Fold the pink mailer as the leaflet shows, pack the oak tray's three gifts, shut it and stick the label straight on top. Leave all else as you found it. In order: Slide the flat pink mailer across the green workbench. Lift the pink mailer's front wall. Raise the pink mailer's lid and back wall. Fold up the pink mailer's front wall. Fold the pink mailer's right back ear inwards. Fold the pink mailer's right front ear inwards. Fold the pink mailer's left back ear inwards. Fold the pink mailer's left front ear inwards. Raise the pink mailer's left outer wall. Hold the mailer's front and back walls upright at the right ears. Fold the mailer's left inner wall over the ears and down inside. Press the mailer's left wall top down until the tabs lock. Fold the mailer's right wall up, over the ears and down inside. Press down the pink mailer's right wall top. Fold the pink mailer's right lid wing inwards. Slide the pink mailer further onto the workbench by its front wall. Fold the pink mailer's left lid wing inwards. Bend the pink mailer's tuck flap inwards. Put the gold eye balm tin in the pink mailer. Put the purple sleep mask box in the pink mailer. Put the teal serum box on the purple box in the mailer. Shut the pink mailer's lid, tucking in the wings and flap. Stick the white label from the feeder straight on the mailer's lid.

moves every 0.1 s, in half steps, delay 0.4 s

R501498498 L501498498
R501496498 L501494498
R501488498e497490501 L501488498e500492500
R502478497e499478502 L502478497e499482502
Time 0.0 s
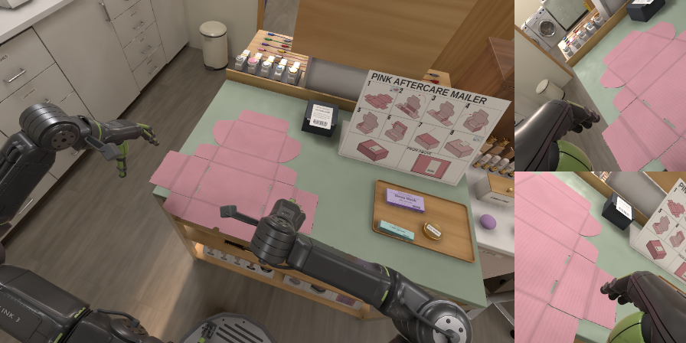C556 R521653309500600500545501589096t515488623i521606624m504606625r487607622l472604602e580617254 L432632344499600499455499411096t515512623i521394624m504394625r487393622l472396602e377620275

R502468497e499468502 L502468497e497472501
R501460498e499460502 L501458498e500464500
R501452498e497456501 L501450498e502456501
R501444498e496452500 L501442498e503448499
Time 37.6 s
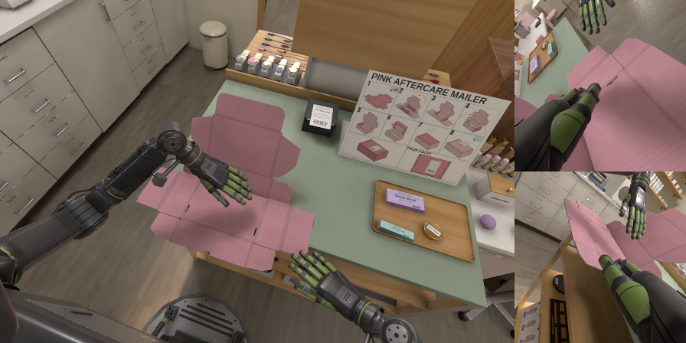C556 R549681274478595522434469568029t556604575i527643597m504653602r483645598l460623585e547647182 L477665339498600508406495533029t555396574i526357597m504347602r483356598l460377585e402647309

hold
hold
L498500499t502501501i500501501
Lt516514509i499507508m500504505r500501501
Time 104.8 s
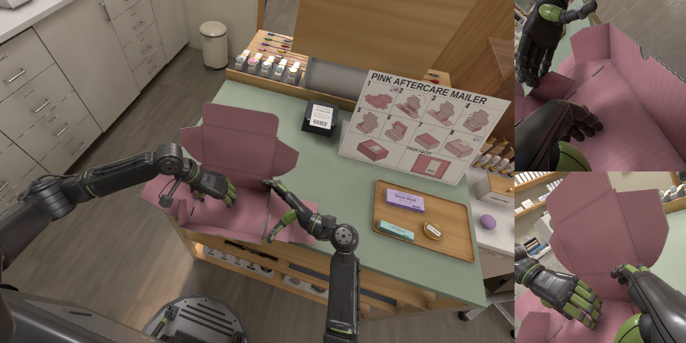C556 R512659320407536492490494599096t515464606i521630607m504630608r488631605l470624585e549657227 L477677336499600507401498515073t515497624i520410625m504409625r488409621l472407608e385638315

R499524494524500496500
R498526499525500497500
R500522500521502497500
R500512500510502499500
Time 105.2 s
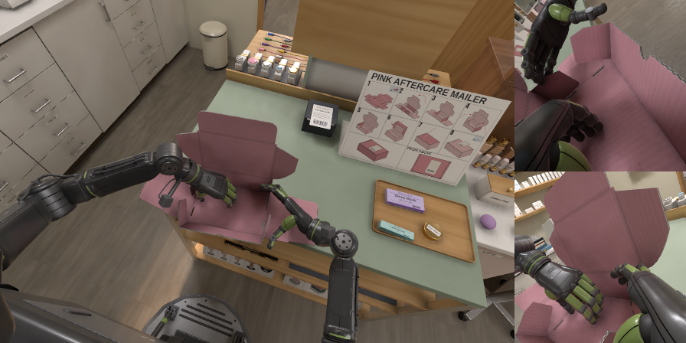C556 R512662318408539495488483598096t515464606i521630607m504630608r488631604l470624585e546659224 L477677336499600507401498515073t515497624i521409626m504409625r488409621l472407608e385638315

Rr496498501 Li500497500
hold
hold
R493504503499508502500
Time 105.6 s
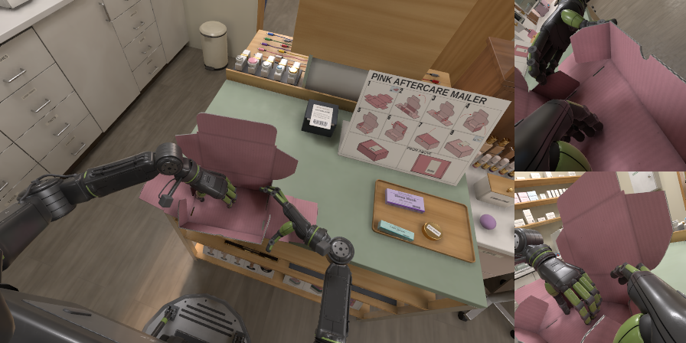C556 R512666318409541502488468594096t515464606i521630607m504630608r488631604l470624585e542661223 L477677336499600507401498515073t515497624i521409626m504409625r488409621l472407608e385638315

R488504504500516504500 Li500497499
R485504502500520504500 L497514498
R486504503500522504500
R485504505500522504500
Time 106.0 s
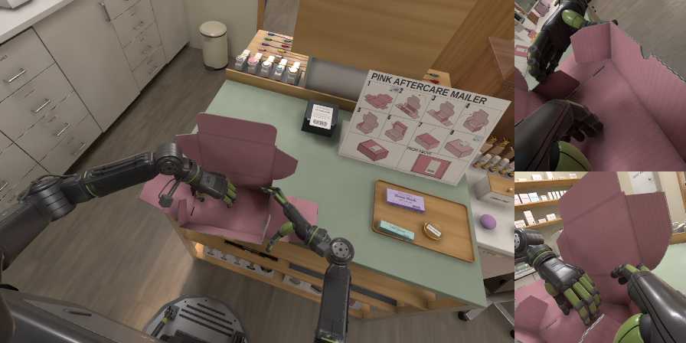C556 R511666318409541504490467594096t515464606i521630607m504630608r487630604l470624585e541662222 L477677336499600507401498515073t515497624i521409626m504409625r488409621l472407608e385638315

R485504505500520504500
R485504505500512504500 Li501497500
Lm500499500
Li502494501
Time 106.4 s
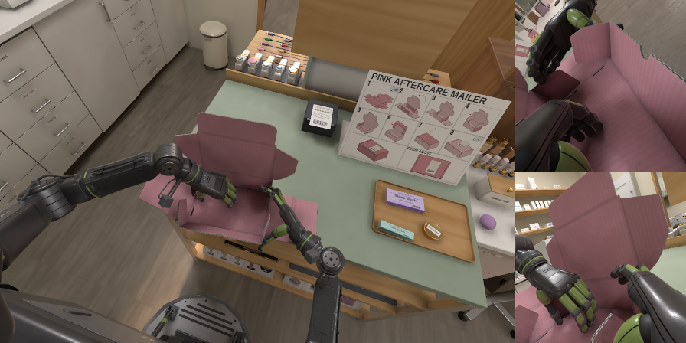C556 R509666319409538518504466594096t515464606i521630607m504630608r487630604l470624585e535664216 L477677336499600507401498515072t515497624i521409625m504410625r488409621l472407608e385638315

R491504504499504502500
Rr497500500 Li503493500
Rt501504504i500492506m500494505r499494505l502494506
R493502507498504503500t501512510i500486511m500488510r500488510l502489511 Li503492499
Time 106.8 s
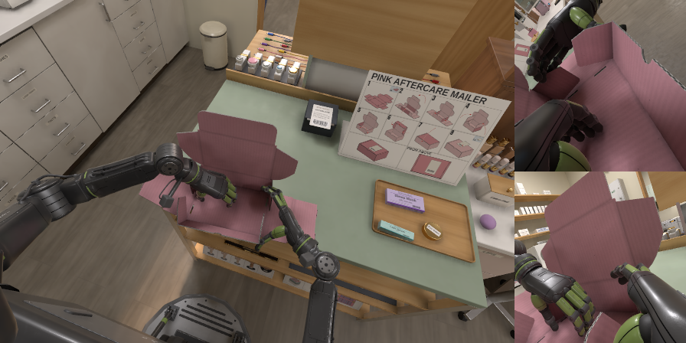C556 R508666320410537522509465593096t515463606i521630607m504630608r487630604l470624585e534665215 L477677337499600507401498514071t515497624i520412625m504410625r488409621l472407608e385638315

R496498510t500508508i500487510m500488510l502488511 Li503492499
R496496510496504502500t500500499i500487508m500488508r499488509l500495505 Li503491500
R496496510i500494504m500494504r498488508l499496503 Li503491500
R498496511496502502500i500495503m500495503r498494504
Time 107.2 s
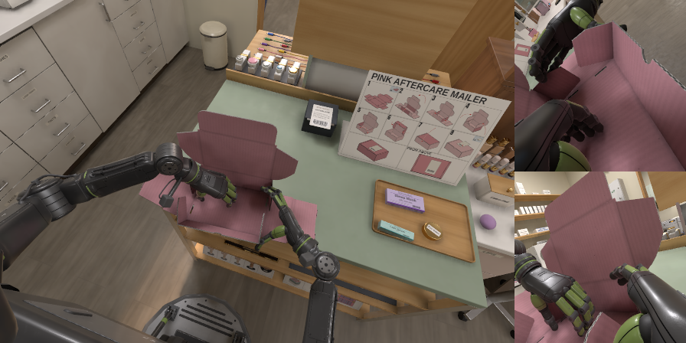C556 R509665320410537522509465593096t515464608i521623613m504624613r489626608l472616593e534665215 L477677337499600507401498514072t515497624i520412625m504409625r488409621l472407608e385638315

R501494510496502502500t502501501i500501500m500501500r498492504l500497502 Li503491499
R504494509494502501500t502505504i500498500m500500499
R505494508494502501500m500500499
R505494508t503506504m500498500
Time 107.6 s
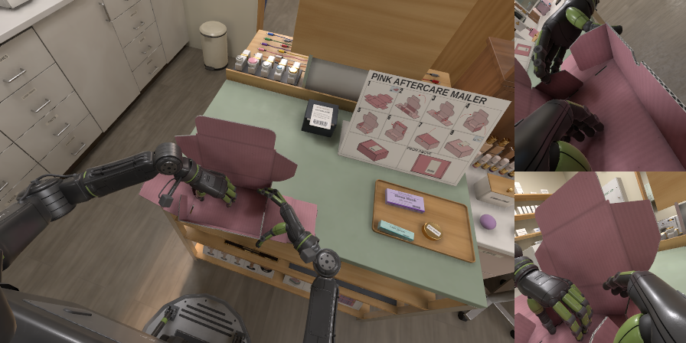C556 R509664322410537522509467594096t513464606i521612621m504613621r490614618l472608600e535664217 L477677337499600507401498514072t515497624i521410626m504409625r488409621l472407608e384638315

R505494508496500502500
R502496504496500502500t503504503i500499501r498501500l500501499
R501498503t503502502r498499501l500499501 Li502491498
hold
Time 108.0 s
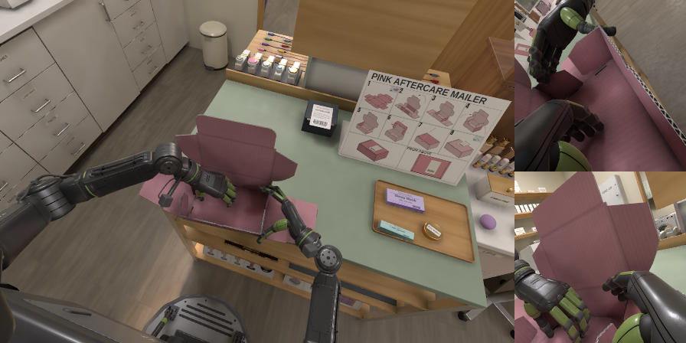C556 R510663323410537521509469594096t512467609i521609621m504613621r490610620l472607601e536664218 L477677337499600507401498514073t515497624i521410626m504409625r488409621l472407608e384638315

Rt502502501r498497501
Rt501502502i500499500m500499501
Rr498498501
R500500500497500501500 Li501496500
